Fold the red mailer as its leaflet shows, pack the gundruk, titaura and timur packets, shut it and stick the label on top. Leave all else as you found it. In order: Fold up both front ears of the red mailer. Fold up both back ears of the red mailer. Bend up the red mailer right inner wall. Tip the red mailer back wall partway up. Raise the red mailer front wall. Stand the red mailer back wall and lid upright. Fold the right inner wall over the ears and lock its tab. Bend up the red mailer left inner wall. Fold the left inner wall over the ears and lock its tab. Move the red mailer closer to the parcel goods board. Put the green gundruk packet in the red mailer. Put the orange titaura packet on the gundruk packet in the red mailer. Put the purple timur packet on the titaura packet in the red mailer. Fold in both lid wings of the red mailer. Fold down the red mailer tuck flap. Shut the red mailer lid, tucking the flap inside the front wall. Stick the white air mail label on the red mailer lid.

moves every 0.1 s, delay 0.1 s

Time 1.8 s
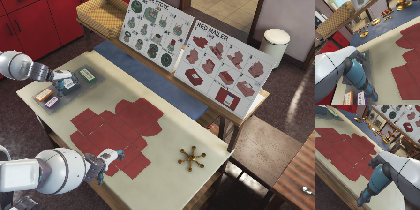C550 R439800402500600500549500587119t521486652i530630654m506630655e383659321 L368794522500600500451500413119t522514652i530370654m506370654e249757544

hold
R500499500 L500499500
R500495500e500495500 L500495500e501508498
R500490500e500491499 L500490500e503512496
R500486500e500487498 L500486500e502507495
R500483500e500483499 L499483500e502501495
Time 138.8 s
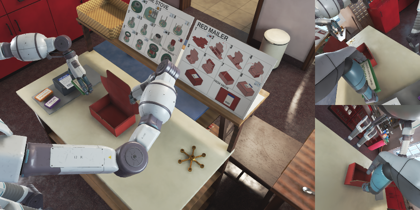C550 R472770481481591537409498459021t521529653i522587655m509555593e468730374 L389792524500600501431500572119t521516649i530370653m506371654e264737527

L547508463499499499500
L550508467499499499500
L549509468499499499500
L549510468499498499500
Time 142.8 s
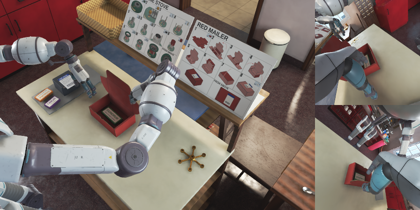C550 R472771481481591537409498459021t521529653i522587655m509555593e468730374 L382792526501600500424501565099t521505653i530386655m506386654e257735526

L440502522t500493500i500511500m500511500e447477495
L439503519500498500500t500491500i500510500m500511500e447474492
L439507517499497500500t500490500i500504500m500505500e448471490
L439507516t500489500i500504500m500504500
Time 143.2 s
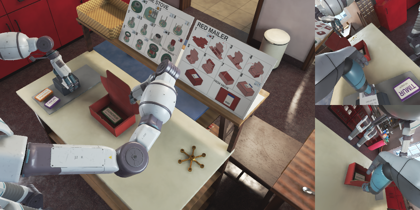C550 R472771481481591537409498459021t521529653i522587655m509555593e468730374 L355794534501600500421501562077t521494653i530396655m506397654e233723523

L439507515499498500500t500494500i500499500m499500500
L439507515500497500500t500499500i500504500m500503500
L439507515500497500500t500501500i500501500m500501500
L439507515499498500500t500497500
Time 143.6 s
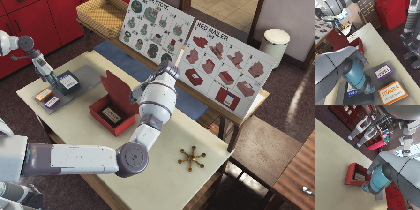C550 R472771481481591537409498459021t521529653i522587655m509555593e468730374 L331797539502600500419502559072t521491653i530399655m506399654e214707517

L453506512t500496500
L478503506500499501500t500496500
L496501502i500502500m500501500
Li501500500m500499500
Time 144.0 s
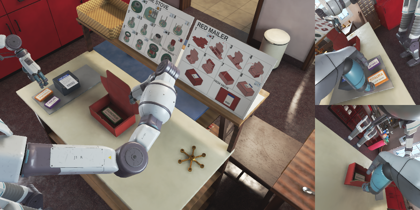C550 R472771481481591537409498459021t521529653i522587655m509555593e468730374 L319798542502600499418502558068t521487653i530399655m506399654e209698514

Lt500499500
Li500499500m500499500
hold
L500499499
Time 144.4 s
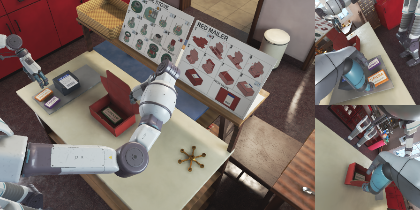C550 R472771481481591537409498459021t521529653i522587655m509555593e468730374 L319798542502600499418502558068t521486653i530399655m506398654e209698514

hold
L500500500
hold
hold
L499517497
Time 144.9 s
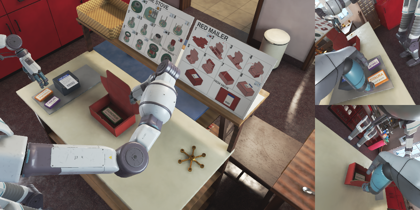C550 R472771481481591537409498459021t521529653i522587655m509555593e468730374 L319799542502600499418502558068t521486653i530399655m506398654e209698514

L499535494
L499543495499500500500
L500540499
L500530500e507516500
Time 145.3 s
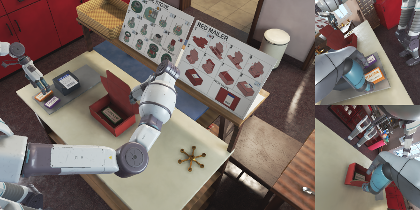C550 R472771481481591537409498459021t521529653i522587655m509555593e468730374 L319815540502600498418503558068t521486653i530399655m506398654e212708514

L499520499t500499500i500502500m500502500
L500512500i500501500m500501500
L499511498t500496500i500503500m500501500
L500505500t500499500i500501500m500501500
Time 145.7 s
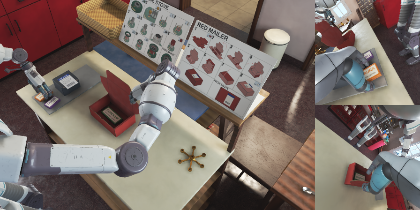C550 R472771481481591536409497459021t521529653i522587655m509555593e468730374 L319822540502600498418502558065t521485653i530400655m506399654e213712514

hold
Lt500496500i500503500m500503500
L500500500t500499500i500502500m500501500
Lt500496500i500505500m500504500
Lt500496500i500505500m500505500
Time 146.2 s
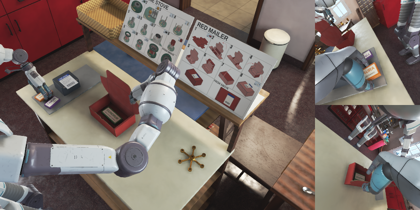C550 R472771481481591537409498459021t521529653i522587655m509555593e468730374 L319822540502600498418502558060t521482653i530403655m506401654e214712514

Li500506500m500505500
Lt500496500i500506500m500505500
Lt500501500i500501500m500505500
Lm500501500
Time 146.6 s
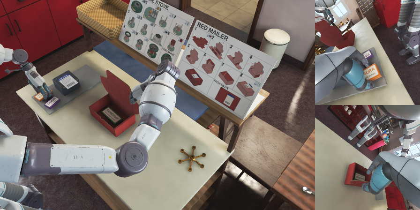C550 R472771481481591537409498459021t521529653i522587655m509555593e468730374 L319822540502600498418502558053t521481654i530408655m506408655e214712514

Lt500495499i500504499
Lt500489499i500507499m500501500
Lt501487498i500508498m500503499
Li500508499
Li500509499m500504499
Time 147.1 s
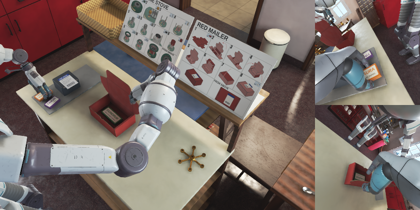C550 R472771481481591537409498459021t521529653i522587655m509555593e468730374 L319822540502600498418502558050t521479653i530409654m506407654e214712514

hold
hold
L500493500
L500483500
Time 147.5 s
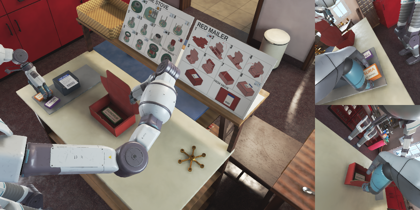C550 R472771481481591537409498459021t521529653i522587655m509555593e468730374 L319822540502600498418502558050t521479653i530409655m506408654e213711514

L500463501
L503446500
L515444497500501500500
L530455492
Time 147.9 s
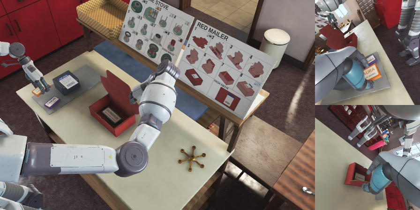C550 R472770481481591537409498459021t521529653i522587655m509555593e468730374 L320804540502600499418502558050t521479653i530409655m506408654e210701514

L547472489500502500500
L558487488500503500500
L562495487e540543514
L563496487500502500500e545539514
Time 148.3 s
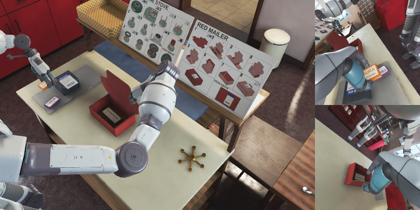C550 R472771481481591536409498459021t521529653i522587655m509555593e468730374 L341793535501600499420502561050t521479653i530409655m506408654e222715519

L562496486500503500500e550537513
R500498499501500500500 L562495486501503500500e553534511
R500501499 L561498483501502500500e554530510
L561499481500502500500e554526508
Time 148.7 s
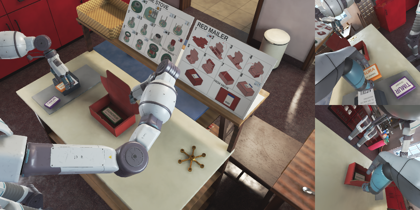C550 R472771481481591537409498459021t521529653i522587655m509555593e468730374 L368792530500600499423501564050t521479653i530409655m506408654e245730525

L559501477500502499500
L557503473500502499500
L554506468500502499500
L553508465500503499500
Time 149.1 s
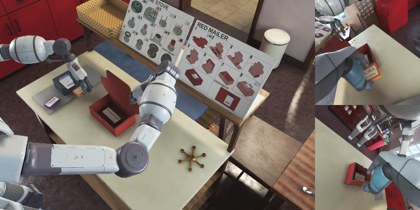C550 R472771481481591537409498459021t521529653i522587655m509555593e468730374 L397793518500600499425501567050t521479653i530409655m506408654e269740526

L553508465
L553508466500502499500e551513492
L553508466500503498500e551511491
L549507468
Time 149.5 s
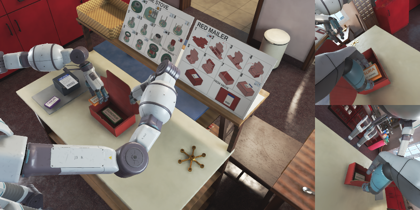C550 R472770481481591537409498459021t521529653i522587655m509555593e468730374 L418796505500600498428501569050t521479653i530409655m506408654e292747523

L529505479500501499500
L510501494
L499499501
hold
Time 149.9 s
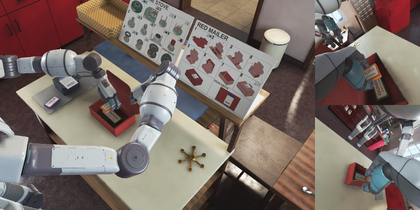C550 R472770481481591537409498459021t521529653i522587655m509555593e468730374 L429798498501600499429502570050t521479653i530409655m506408654e300748521

hold
hold
L501500500
L501500501
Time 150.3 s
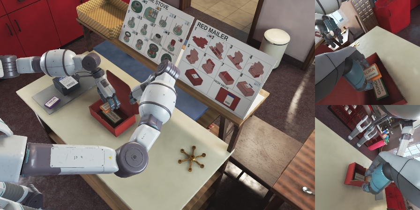C550 R472771481481591537409498459021t521529653i522587655m509555593e468730374 L429798498502600498429502570050t521479653i530409655m506408654e300749521

hold
hold
hold
hold
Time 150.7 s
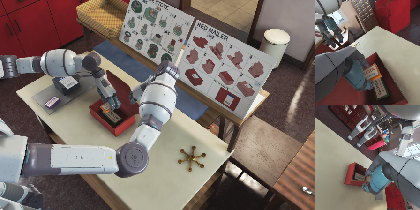C550 R472771481481591537409498459021t521529653i522587655m509555593e468730374 L429798498502600498429502570050t521479653i530409655m506408654e300749521

L501517499
L501535498
L501543497
L502539498t501491499i500506499m500503499
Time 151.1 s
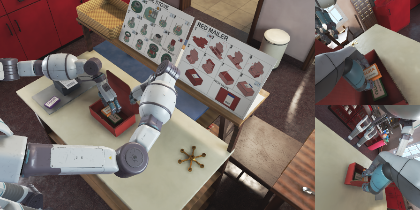C550 R472771481481591537409498459021t521529653i522587655m509555593e468731374 L429810497502600498429502570050t521479653i530409655m506408654e300753517

L502527499t500497500i500502500m500501500
L500516499t500501500i500499500m500499500
L500506500
L499504500t500501500i500499500m500499500
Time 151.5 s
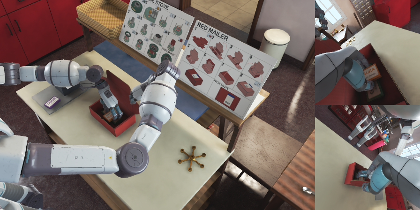C550 R472770481481591537409498459021t521529653i522587655m509555593e468730374 L430818497502600498429502570053t521481653i530408655m506407655e301756515

Li500499500m500499500
L500499500t500503500i500497500m500497500
Lt500506500i500491500m500493500
L500494500t500509500i500489500m500490500
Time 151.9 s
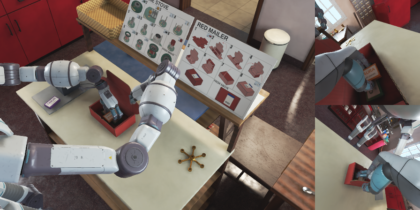C550 R472771481481591537409498459021t521529653i522587655m509555593e468730374 L430818497502600498429502570063t521485653i530402655m506402655e301756515

L500474500t500505500
L498454501t500498500i500500499m500500499e497482515
L487451509t500497500i500502500m500502500
L474461517500499501500i500502500m500502500
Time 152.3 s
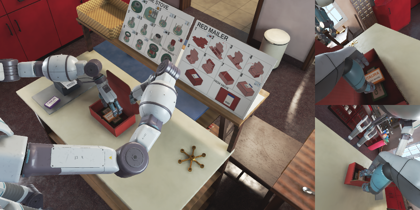C550 R472771481481591537409498459021t521529653i522587655m509555593e468730374 L426800500502600499429502570067t521486653i530399655m506399654e298750520

L461475525500498501500
L453485531499497501500
L448492534499497501500
L448493534500497501500
